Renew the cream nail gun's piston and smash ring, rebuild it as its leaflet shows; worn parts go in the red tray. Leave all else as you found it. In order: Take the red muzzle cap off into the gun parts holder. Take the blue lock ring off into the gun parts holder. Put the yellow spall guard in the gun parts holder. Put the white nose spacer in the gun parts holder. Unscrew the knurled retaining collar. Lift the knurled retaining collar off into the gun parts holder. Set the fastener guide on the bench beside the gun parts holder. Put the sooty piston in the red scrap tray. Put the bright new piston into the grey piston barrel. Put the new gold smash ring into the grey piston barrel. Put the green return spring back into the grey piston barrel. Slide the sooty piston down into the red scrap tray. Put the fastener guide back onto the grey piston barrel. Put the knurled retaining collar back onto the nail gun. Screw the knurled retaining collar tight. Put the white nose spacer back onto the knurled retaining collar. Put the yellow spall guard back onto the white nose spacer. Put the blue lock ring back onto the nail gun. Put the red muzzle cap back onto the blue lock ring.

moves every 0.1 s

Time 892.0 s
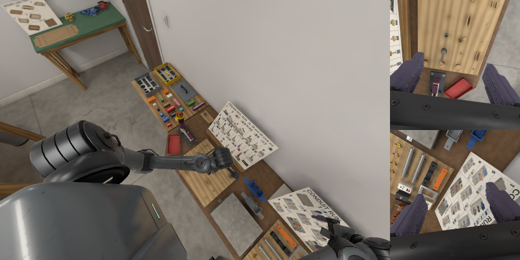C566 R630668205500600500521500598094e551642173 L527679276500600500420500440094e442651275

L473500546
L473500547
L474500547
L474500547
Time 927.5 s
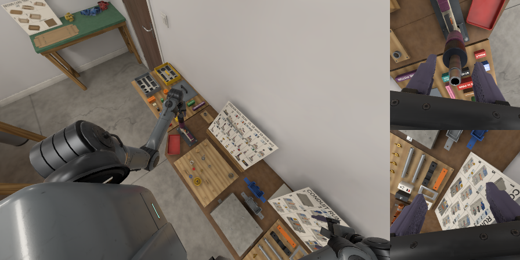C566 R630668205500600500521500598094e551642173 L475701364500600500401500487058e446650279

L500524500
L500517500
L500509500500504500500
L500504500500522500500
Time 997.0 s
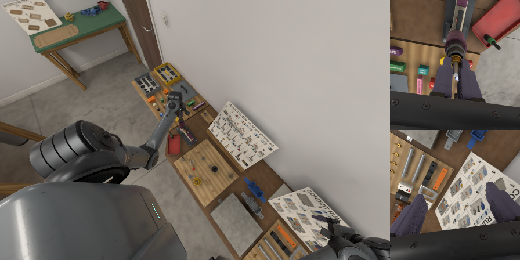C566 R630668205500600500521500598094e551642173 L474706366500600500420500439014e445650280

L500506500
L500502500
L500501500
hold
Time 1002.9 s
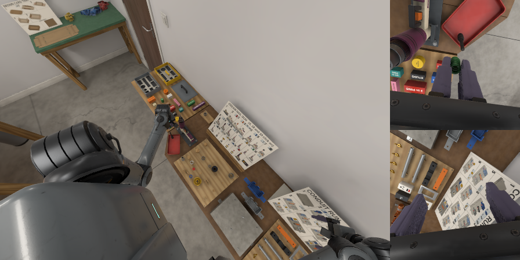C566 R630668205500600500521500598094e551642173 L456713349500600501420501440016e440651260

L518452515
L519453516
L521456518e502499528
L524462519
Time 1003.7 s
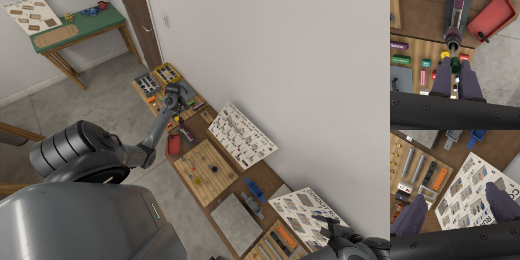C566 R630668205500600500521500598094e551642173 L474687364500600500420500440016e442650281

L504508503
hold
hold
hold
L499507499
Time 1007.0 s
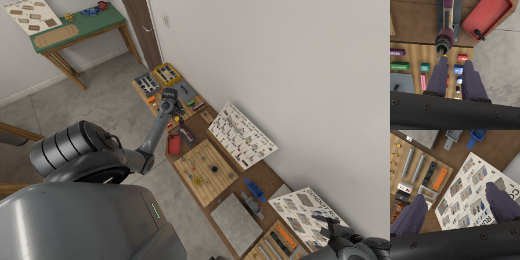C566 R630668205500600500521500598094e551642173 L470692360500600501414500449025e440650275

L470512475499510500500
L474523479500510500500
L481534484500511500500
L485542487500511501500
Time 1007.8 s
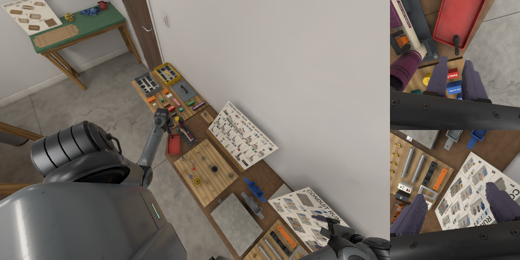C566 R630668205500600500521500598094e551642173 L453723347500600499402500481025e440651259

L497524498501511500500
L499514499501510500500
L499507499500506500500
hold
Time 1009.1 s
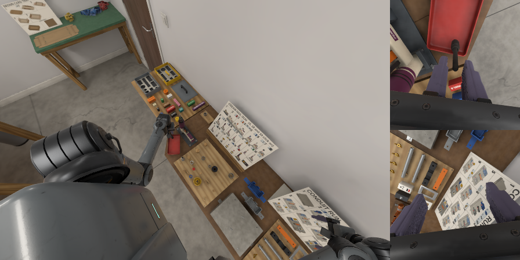C566 R630668205500600500521500598094e551642173 L453736347500600500400500493025e440651262

hold
L500500500500500500497
L500500500500500500496
L500500500
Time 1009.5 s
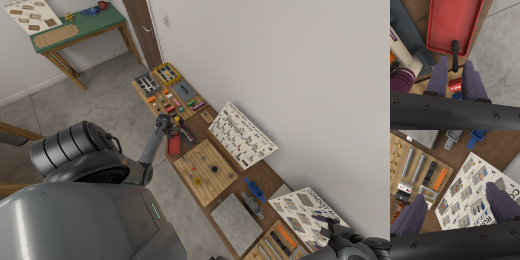C566 R630668205500600500521500598094e551642173 L453736347500600500400500493023e440651262

hold
L500500500500500500497
hold
L500500500500500500497
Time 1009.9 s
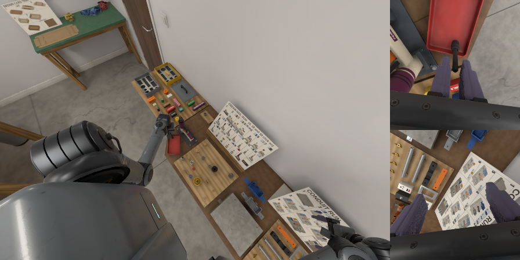C566 R630668205500600500521500598094e551642173 L453736347500600500400500493015e440651262

hold
L500500500500500500497
hold
L500500500500500500497
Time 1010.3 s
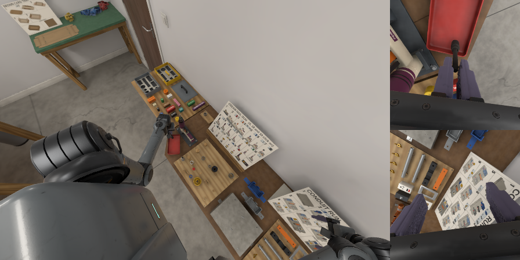C566 R630668205500600500521500598094e551642173 L453736347500600500400500493009e440651262

hold
L500500500500500500497
hold
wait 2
L500500497
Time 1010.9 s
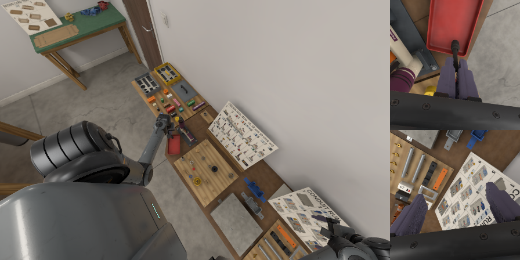C566 R630668205500600500521500598094e551642173 L453736347500600500400500493008e440651262

L500501493
L501501489
L501501486
L501502483
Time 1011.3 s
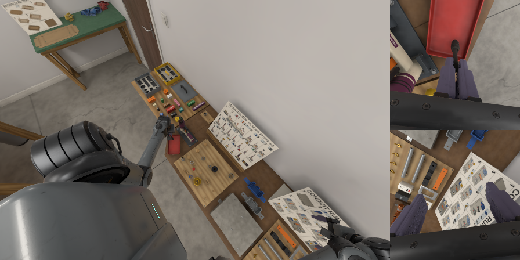C566 R630668205500600500521500598094e551642173 L453736342500600500400500493008e440651258

L502504480
L502507476
L502511473
L502515473499500500509e493497484
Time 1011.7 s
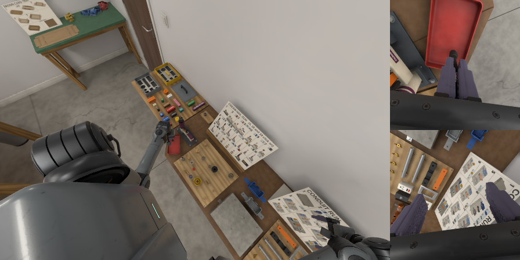C566 R630668205500600500521500598094e551642173 L454737333500600500400500493008e439650250

L502519474e493497486
L501522476
L501524479500500500500
L501523482e492499498
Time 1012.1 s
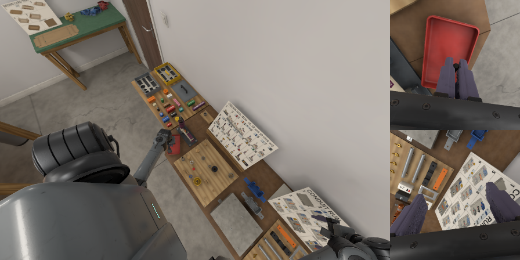C566 R630668205500600500521500598094e551642173 L454745323500600500400500493009e436648245

L502522485e492499501
L500522488
L501522490
L501521494
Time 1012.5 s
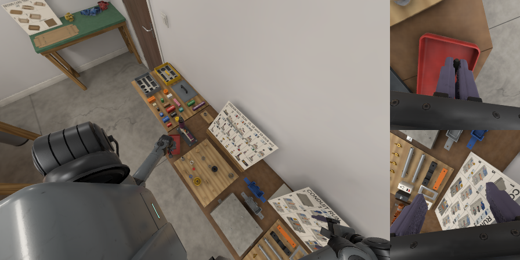C566 R630668205500600500521500598094e551642173 L455756317500600500400500493009e435649246

L500520496
L500516497
L500512497
L500506498
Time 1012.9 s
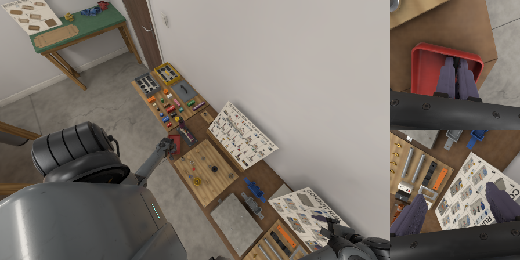C566 R630668205500600500521500598094e551642173 L455763316500600500400500493009e436649249

hold
hold
L500500500500500500517
hold
hold
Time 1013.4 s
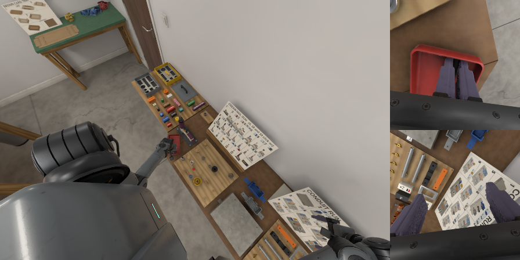C566 R630668205500600500521500598094e551642173 L455763316500600500400500493017e436649250

hold
hold
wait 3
L500496500
L500491500
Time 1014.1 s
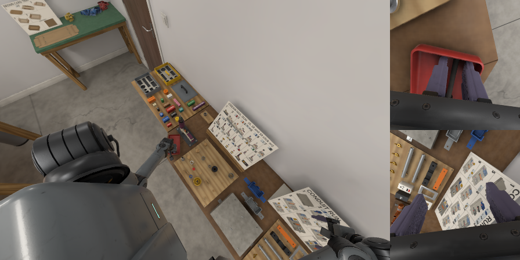C566 R630668205500600500521500598094e551642173 L455763316500600500400500493026e436649249

L500485500
L500481500
L501487500e487498496
Le478499506
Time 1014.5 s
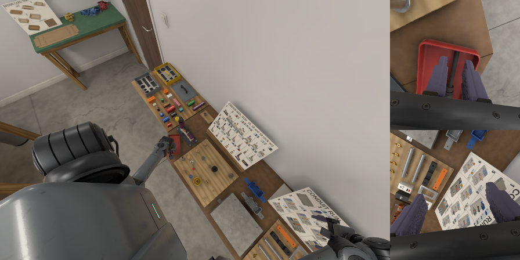C566 R630668205500600500521500598094e551642173 L455756316500600500400500493026e433648246

Le475499511
Le476499512
Le477498514
L500500500500500500506e478497515
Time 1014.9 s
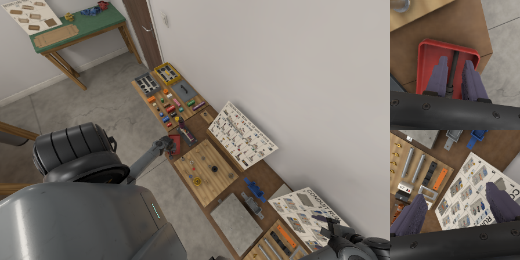C566 R630668205500600500521500598094e551642173 L455756316500600500400500493026e422648251

L502490498500496500500e484497504
L505476495500490499500e495496486
L514468490499486499500e502496477
L522468484499485500500e502496478
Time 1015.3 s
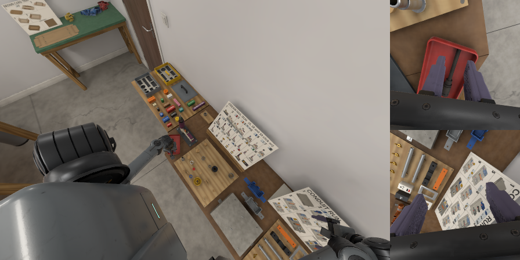C566 R630668205500600500521500598094e551642173 L458747313500600500402500480032e418646247

L529473480500485500500
L534479476500485500500
L534486476500485500500
L531493479500485500500
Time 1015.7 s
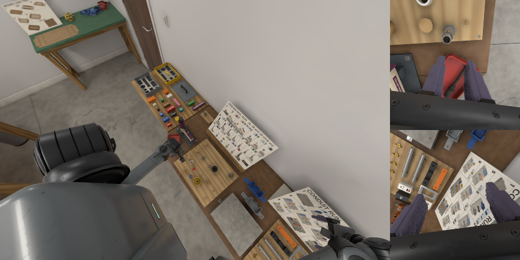C566 R630668205500600500521500598094e551642173 L470738305500600500408500461032e419644241

L521500485500485500500
L512506492500485500500
L505506497500489500500
L501503499500495500500
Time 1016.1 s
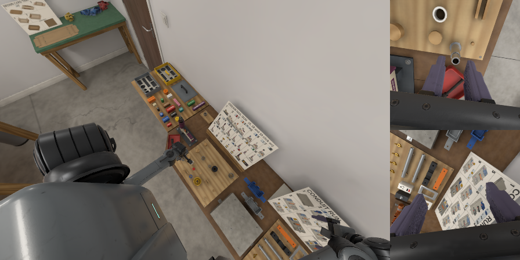C566 R631669210500600500519500598094e552643176 L478740302500600500421500439032e422646242

hold
L499500500
hold
L500506500
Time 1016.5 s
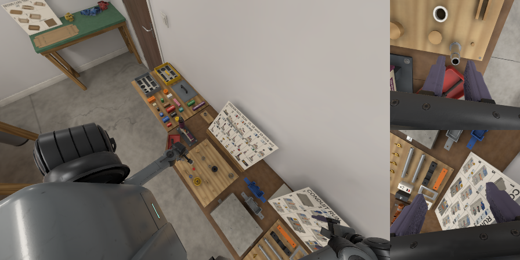C566 R630668205500600500521500598094e551642173 L478739299500600500421500439032e422645240

L499515500
L500521500
L500524500
L500523500
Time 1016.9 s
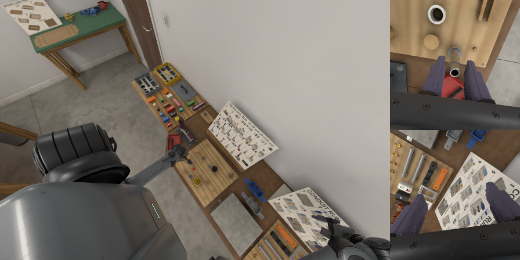C566 R630668205500600500521500598094e551642173 L478749299500600500421500439032e425646242

L500519500500500500478
L500514500
L500509500
L500505500
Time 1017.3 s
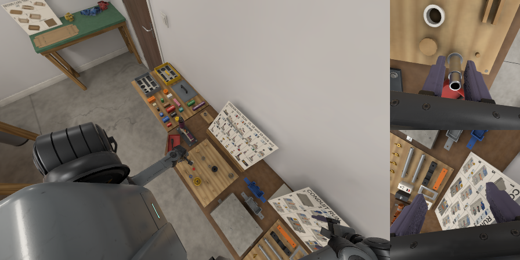C566 R630668205500600500521500598094e551642173 L478754299500600500421500439028e428647244

hold
hold
hold
hold
L500494500
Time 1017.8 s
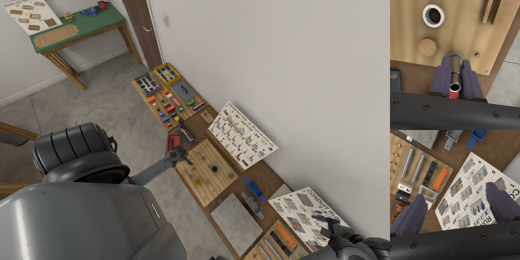C566 R630668205500600500521500598094e551642173 L478754299500600500421500439018e428647245

L500488500e492498498
L500481500
L499474502
L500467508
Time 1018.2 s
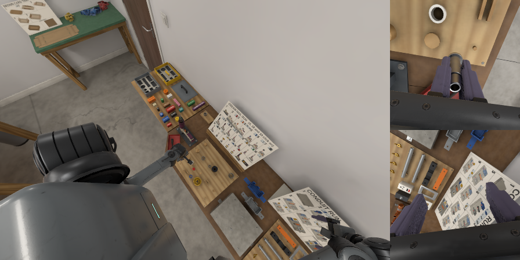C566 R630668205500600500521500598094e551642173 L478746300500600500421500439018e424646242

L500462517
L499459528
L499458534
L499459536
